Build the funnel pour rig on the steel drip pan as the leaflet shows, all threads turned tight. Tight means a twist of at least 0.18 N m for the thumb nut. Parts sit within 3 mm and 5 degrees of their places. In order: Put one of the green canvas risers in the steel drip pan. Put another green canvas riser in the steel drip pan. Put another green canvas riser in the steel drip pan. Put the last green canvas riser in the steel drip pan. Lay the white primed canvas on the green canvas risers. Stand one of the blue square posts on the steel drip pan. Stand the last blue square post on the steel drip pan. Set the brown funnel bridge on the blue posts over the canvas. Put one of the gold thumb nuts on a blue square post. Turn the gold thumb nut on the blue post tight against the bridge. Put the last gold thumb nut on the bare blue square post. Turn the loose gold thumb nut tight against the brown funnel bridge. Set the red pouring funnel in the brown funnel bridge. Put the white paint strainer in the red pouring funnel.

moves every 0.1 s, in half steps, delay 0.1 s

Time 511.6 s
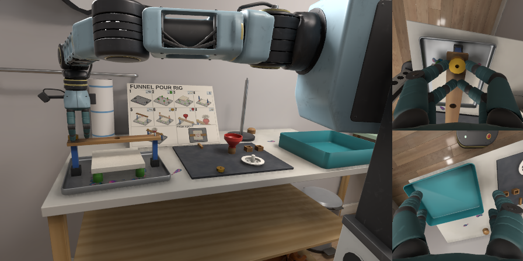C515 R640511463500600500400500497112t519434631i519566631m481566631r481434631e699468415 L413550410499600500473500596021t518518631i519481631m481493628r481506627e465485353

L502500475499638498500
L498500477499638498500
L492500477500638500500
L487500480500638500500e501502497
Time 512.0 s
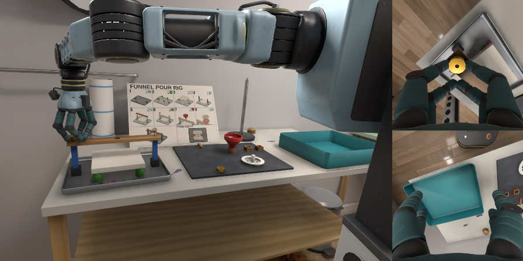C515 R640511463500600500400500497112t519434631i519566631m481566631r481434631e699467416 L413550406500600500555500584021t518518631i519481631m481493628r481506627e465486351

L484500483500638500500e498504505
L481500487500636500500e498504510
L479500492500636500500e495500518
L481500495500634500500e495500519
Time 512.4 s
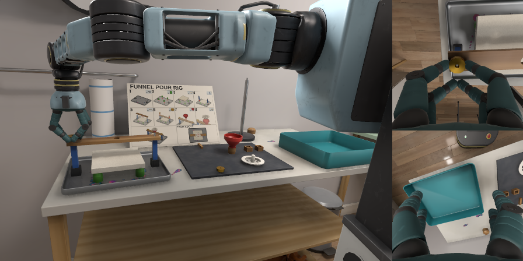C515 R640511463500600500400500497112t519434631i519566631m481566631r481434631e699468416 L409550404500600500600500504021t518518631i519481631m481493628r481506627e465486352

L482500499500616500500
L487500501500592500500
L492500501498556501500
hold
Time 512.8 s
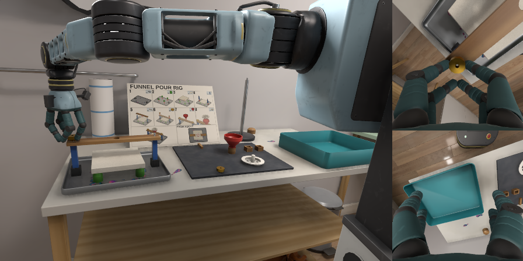C515 R640511463500600500400500497112t519434631i519566631m481566631r481434631e699467416 L407550404501600500590500456021t518518631i519481631m481493628r481506627e464486355

hold
hold
hold
L503500497500494500500t500496499i500508498m500501500r500499500
L505500496500486500500t500501500i500501500m500499500r500499500
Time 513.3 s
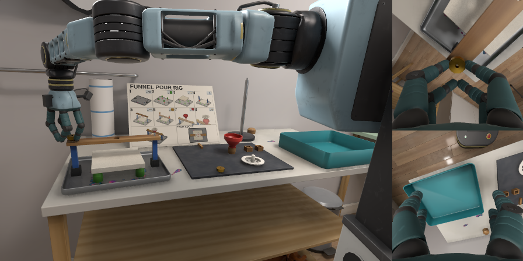C515 R640511463500600500400500497112t519434631i519566631m481566631r481434631e699467416 L406550404500600500588500453021t518518631i519481631m481493628r481506627e464486355

L507500495500466500500t500502500i500498500m500498500r500502500
L511500495500442500500t500504500i500496500m500496500r500504500
L516500497500412500500t500506500i500493500m500489502r500511502
L521498497501390502500t500506500m500488503r500513503e505506481
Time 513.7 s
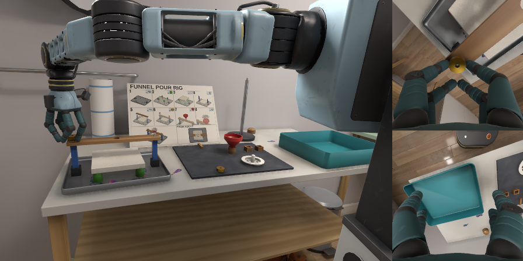C515 R640511463500600500400500497112t519434631i519566631m481566631r481434631e699467416 L407551404500600500597500476027t518521631i519478631m481490628r481509627e465485353

L522496501501376502500t500502500i500499500m500489503r500512503
L523496503500372500500m500492502r500509502
L521498508500370500500
L518498512500370500500m500497500e499502503
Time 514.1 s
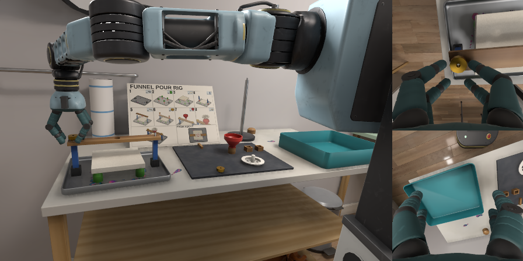C515 R640511463500600500400500497112t519434631i519566631m481566631r481434631e699468415 L411550404500600500582500557033t518525631i519475631m481477631r481523631e465486351

L515498515500370500500e501504502
L512498517502370499500r500501500e499504507
L508498518500370500500e499498512
L504498518500370500500e495498519
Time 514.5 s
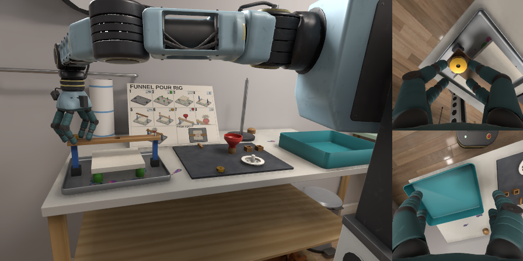C515 R640511463500600500400500497112t519434631i519566631m481566631r481434631e699468415 L413550407500600500526500597033t518524631i519475631m481476631r481524631e465486352

L499498518500370500500e494498522
L495498519500370500500e497498523
L491498515500370500500e494498527
L489496514500370500500e496498526
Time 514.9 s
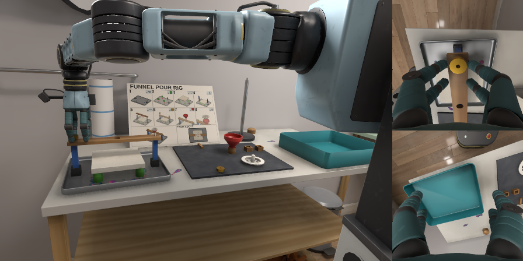C515 R640511463500600500400500497112t519434631i519566631m481566631r481434631e699468415 L413550411500600500448500585033t518524631i519475631m481476631r481524631e464486356

L484498509501370502500
L484498507501370502500
L484498503500370500500
L482496499500370500500
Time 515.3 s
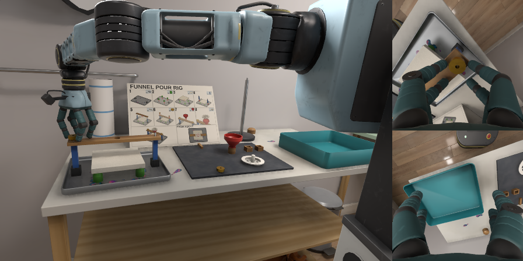C515 R640511463500600500400500497112t519434631i519566631m481566631r481434631e699468415 L410550413500600500402500522033t518524631i519475631m481476631r481524631e464485360

L482496495500370500500
L483498492500370500500
L485498487500370500500
L486498484500370500500
